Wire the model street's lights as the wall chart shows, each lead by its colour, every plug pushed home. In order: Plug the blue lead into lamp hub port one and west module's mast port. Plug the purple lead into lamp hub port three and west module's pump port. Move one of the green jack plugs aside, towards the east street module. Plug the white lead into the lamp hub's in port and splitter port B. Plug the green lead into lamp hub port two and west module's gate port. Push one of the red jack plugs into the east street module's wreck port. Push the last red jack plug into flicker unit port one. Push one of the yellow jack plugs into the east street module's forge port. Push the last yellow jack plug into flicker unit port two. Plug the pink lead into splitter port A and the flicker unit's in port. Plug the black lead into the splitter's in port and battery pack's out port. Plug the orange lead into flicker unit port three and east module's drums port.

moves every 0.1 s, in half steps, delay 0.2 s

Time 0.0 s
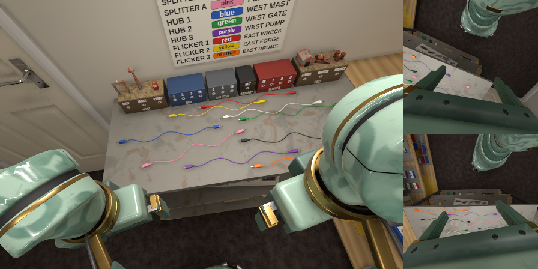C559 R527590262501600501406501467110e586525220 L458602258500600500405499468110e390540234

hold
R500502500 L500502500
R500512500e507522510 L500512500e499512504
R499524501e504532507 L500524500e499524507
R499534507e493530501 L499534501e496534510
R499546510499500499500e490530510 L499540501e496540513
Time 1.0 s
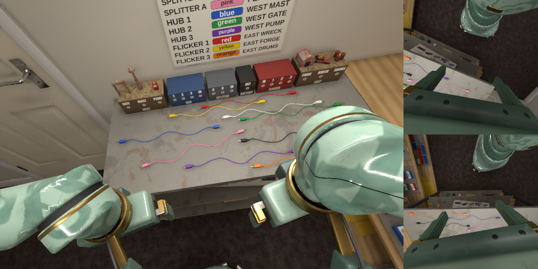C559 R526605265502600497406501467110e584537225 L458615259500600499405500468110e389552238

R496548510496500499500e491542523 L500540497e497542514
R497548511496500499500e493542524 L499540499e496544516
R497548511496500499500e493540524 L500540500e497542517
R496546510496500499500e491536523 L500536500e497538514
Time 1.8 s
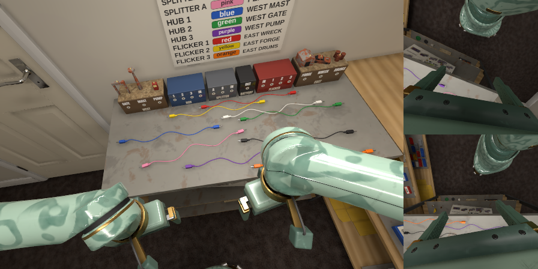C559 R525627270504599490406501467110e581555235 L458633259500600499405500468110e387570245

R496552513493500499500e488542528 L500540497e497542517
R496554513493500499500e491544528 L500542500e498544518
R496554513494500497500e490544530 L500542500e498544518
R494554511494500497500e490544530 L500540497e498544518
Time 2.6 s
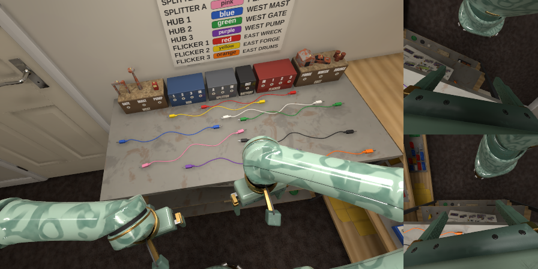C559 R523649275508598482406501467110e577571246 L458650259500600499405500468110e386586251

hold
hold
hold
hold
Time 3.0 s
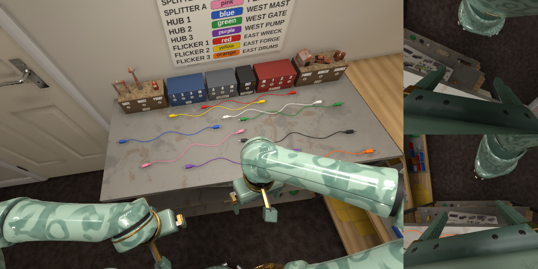C559 R523652276508598480406501467110e576576248 L458651258499600500405499468110e386590253

hold
L483502503500494500460
L463504505501488501460
L445506509501482501460
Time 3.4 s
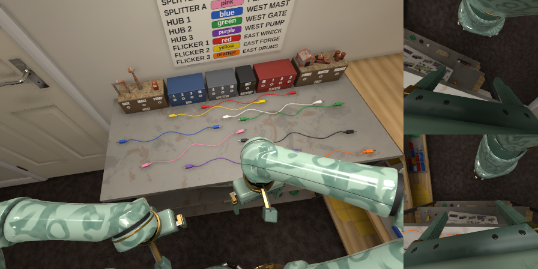C559 R523652276508598480406501467110e576576248 L458652258499600500406499467109e386590253

L435506511500474503460
L432508514501468504500
L432508514503468506500
L436506512501466504500
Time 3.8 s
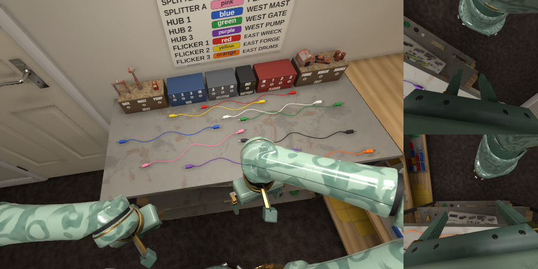C559 R522652276508598480406501467110e576576248 L445653260498600500412498452030e376591250

L441504511501466504500
L443504511503466506500
L445506509503466506500
L448506509501466504500
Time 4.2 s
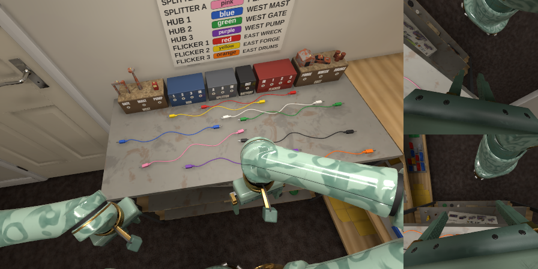C559 R522652276508598480406501467110e576576248 L430655264495600501430497429030e364592242

L448504509501468504500
L448504509501468504500
L449504508501466504500
L449504508503466506500
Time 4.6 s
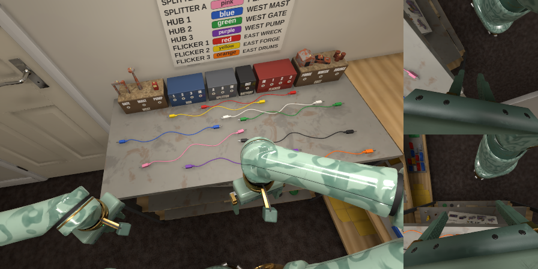C559 R523652276508598480406501467110e576576248 L418656266492600500450496413030e356593237

L449506508503466506500
L448506509501466504500
L448504509501466504500
L446504508503466506500
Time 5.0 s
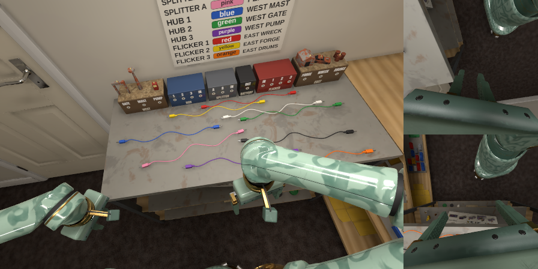C559 R523652276508598480406501467110e576576248 L407658268489599498475496403030e351595232

L445504509503468506500
L442506509503468503500
L439506509503466503500
L436506509501466504500
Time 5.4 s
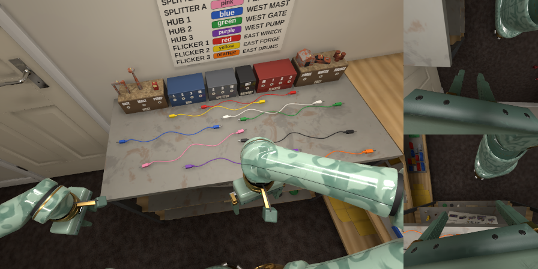C559 R523652276508598480406501467110e576576248 L396658270487599497497497400030e347596227

L435506511503468506500
L435506511503470506500
L439506509501476504500
L453504510500484503500
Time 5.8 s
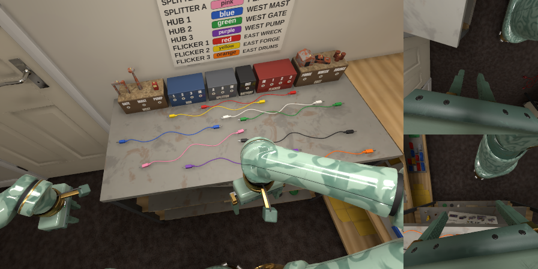C559 R522652276508598480406501467110e576576248 L380660272485599495525499403030e342599220

L469502505500490503500
L486500503
hold
hold
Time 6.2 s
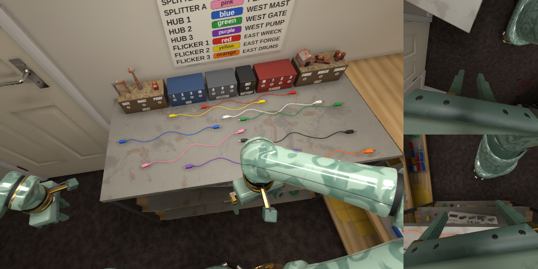C559 R522652276508598480406501467110e576576248 L373661274484599493533499406030e340600218

hold
hold
hold
L501498499
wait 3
R500498500
R500500503501500501500
R497504508504500504500
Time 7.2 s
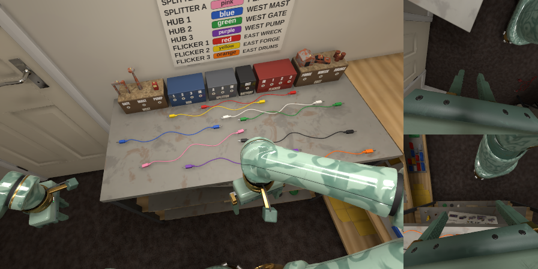C559 R522652276508598480406501467110e576576248 L373661274484598494533499405030e340600218

R496506516508498509500e511516497
R497508523510496513500
R494512531513496516500e520526497
R491514537515496519500
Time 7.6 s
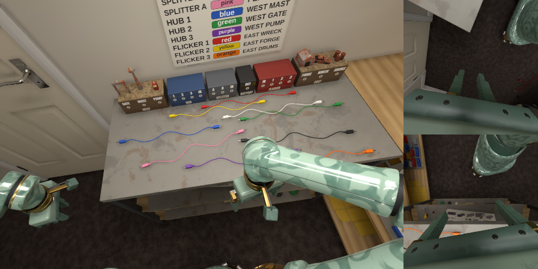C559 R522653280502599485406497466110e579579248 L373661274484598494533499405030e340600218

R487514544520494520500e527536502
R485516551524492524500e530542502
R483518556527490527500e531550503
R477516562529488527500
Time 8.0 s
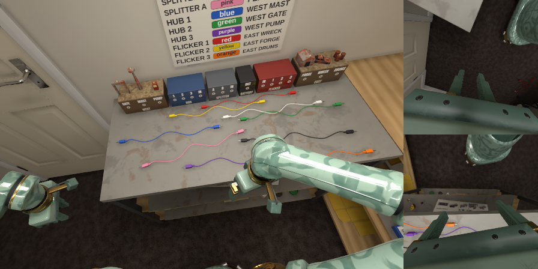C559 R519656288489599496408489461110e583585249 L373661274484599494533499405030e340600218

R470514569534486529500e530568510
R464512572538484530500e525572509
R457508573542482531500
R448502573546480533500
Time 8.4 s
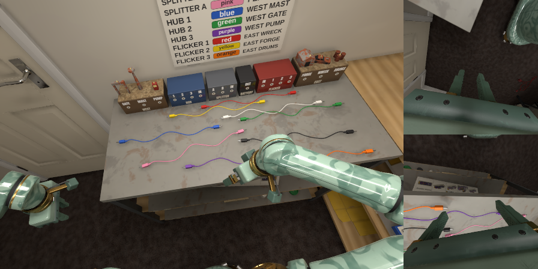C559 R514660302468593516416480449110e589597250 L373661274484598494533499405030e340600218

R439496569551476532500
R430488563555474530500
R423478559561472527500
R422466549566470522500e488580534
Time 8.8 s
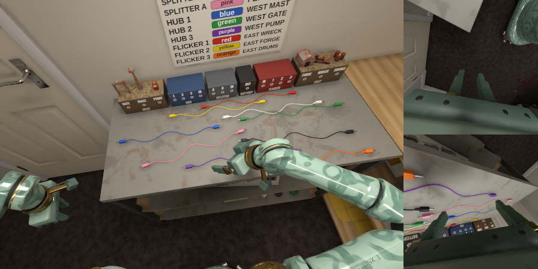C559 R502660317443573537432483429110e593616255 L373661274484598494533499405030e340600218

R421454536573468515500e481564535
R419442523581468508500
R419434509583468502500e473544541
R417424498588468504500e469532545
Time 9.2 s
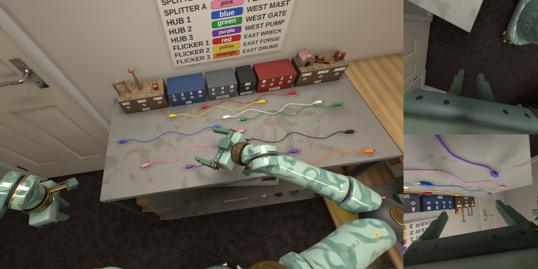C559 R482651327422537551454522414110e589637265 L373661274484598494533499405030e340600218

R414410484590468506500e464524546
R417398467590466512500e463518545
R423392447592462516500 L500498497
R431402430590460518500
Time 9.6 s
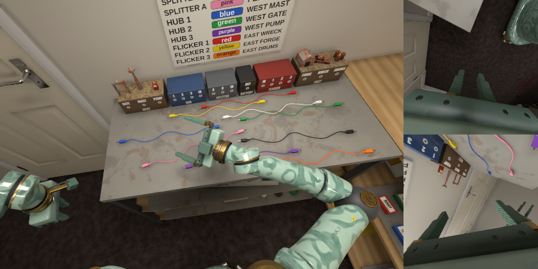C559 R466635326411505545470567432110e583642273 L373661274484598494533499405030e340600218

R439418412589456516500e459502544
R446442393588452512500
R453472384588450506500
R460500382588450501500
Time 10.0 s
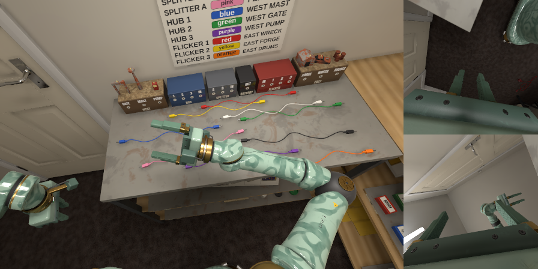C559 R450615306403474501474596486110e572642285 L373661274484598494533499405030e340600218

R468528388586448494500
R480552399584448488500
R491572416581450482500e452470534
R501586435577452478500
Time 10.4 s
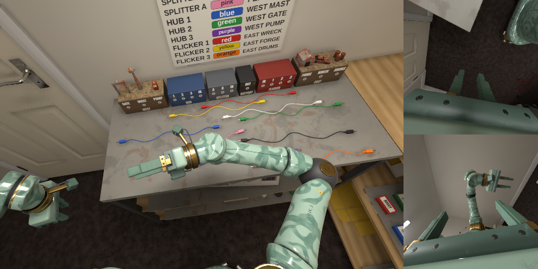C559 R443620282412492453472588537110e562637293 L373661274484598494533499405030e340600218

R510596459574454472500
R519596482570458468500
R525592503567462465500e456456521
R532582521564466462500
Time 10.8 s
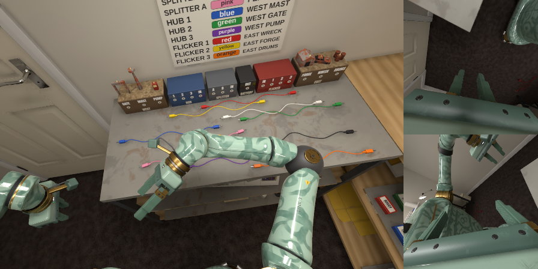C559 R444638273432532435467567567110e554632298 L373661274484598494533499405030e340600218

R535572538560472461500e459454512
R538556550554478461500e460456508
R539544554550482459500e462456507
R539530560547486462500e465456504
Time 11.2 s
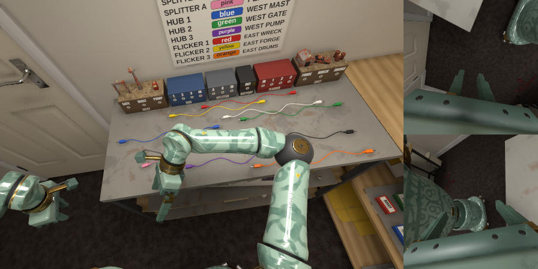C559 R451655279461575447464541584110e546622301 L373661274484598494533499405030e340600218

R535518561543490464500e469460503
R535506558538492468500e472462500
R532500553534496469500e473466498
R528494548531498472500
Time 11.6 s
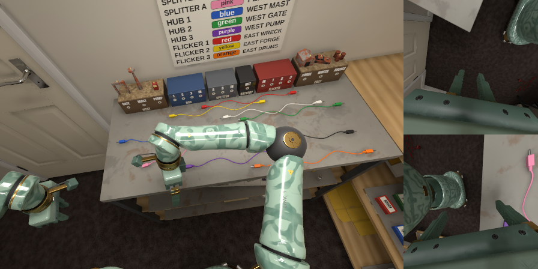C559 R460662293489596473464522591110e539614302 L373661274484598494533499405030e340600218

R524488541527500476500e480472497
R520486534524500482500
R517488528519500485500e489484497
R513488521514502489500
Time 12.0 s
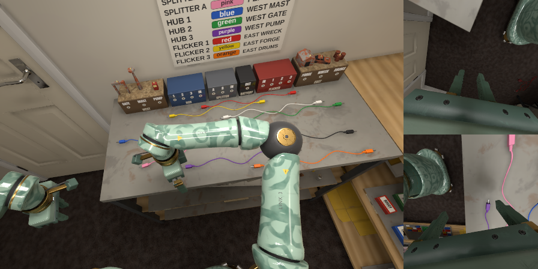C559 R466660304510599497466507594110e533605301 L373661274484598494533499405030e340600218

R508490514511502492500
R506494509
R504498504503500497500
R503498500
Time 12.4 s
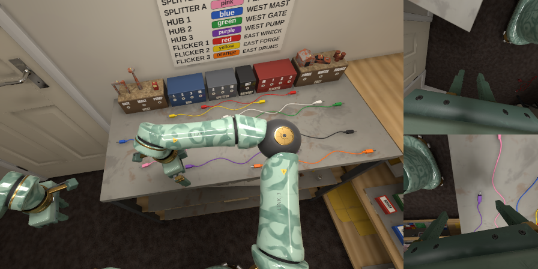C559 R468658308516599504467501594110e532603301 L373661274484598494533499405030e340600218

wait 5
R500498497
hold
hold
hold
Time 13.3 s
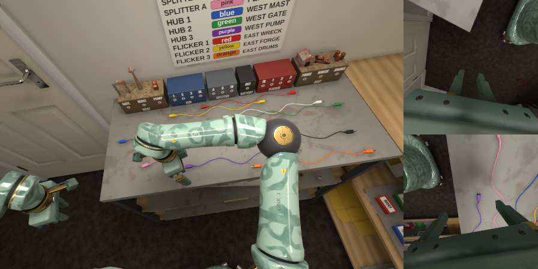C559 R468658308517598505467501594110e531602300 L373661274484598494533499405030e340600218

hold
B502500499
B503499498
B505498497
B507498497
B508498496
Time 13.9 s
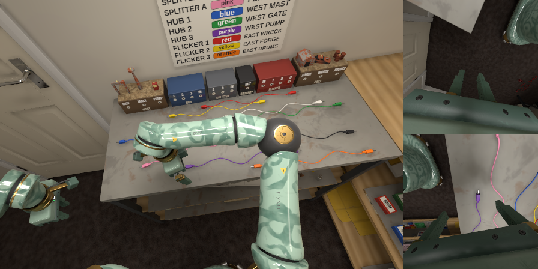C559 R469658309517598505467501595110e532602301 L373661275484599494532499405030e340600219

B509498495
B511497494
B512497493
B513497493
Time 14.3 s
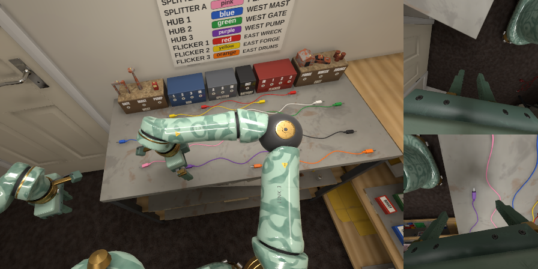C559 R470658313517598505469501595110e533602304 L374661280484598494531499405030e340600224

B514496492
B516495492
B517495491
B517496490
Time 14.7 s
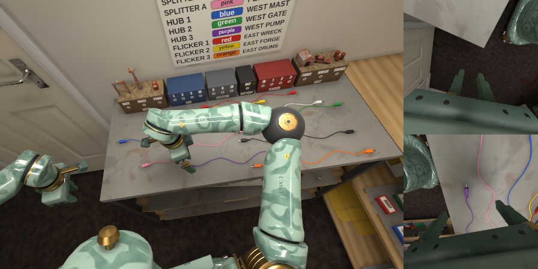C559 R473658319517598504471501596110e536602308 L376661289484599494529499404030e341600233

B518496490
B519495490
B519494490
B520494489
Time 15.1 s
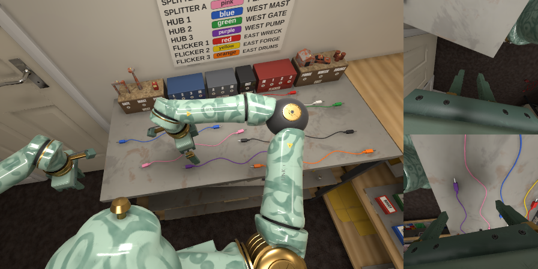C559 R477658327517598504474501596110e539602314 L379661300484599495526499403030e342600245

B520495489
B520495489
B520495490
B520495490
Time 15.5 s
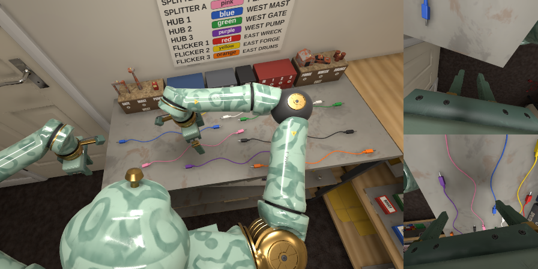C559 R482658337517598503477501597110e544602323 L383661313483598495522499403030e345600261

B519494489
B519494489
B519495490
B518496491
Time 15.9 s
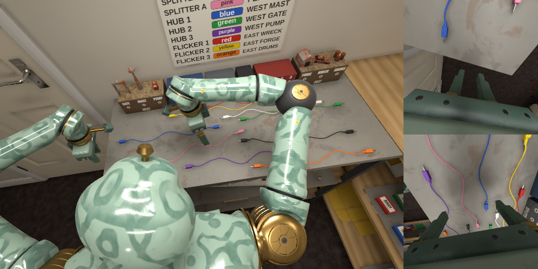C559 R487658346517598502480501598110e548602329 L387661325483598496519499402030e347600274

B516496491
B516495491
B515496492
B514497493
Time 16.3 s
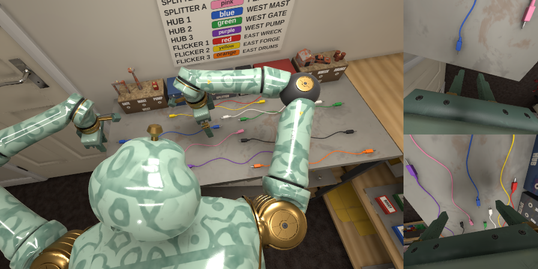C559 R491658353518598502483501599110e552602335 L391661335483598496516499401030e350600286

B513497493
B511497494
B510497494
B509497495
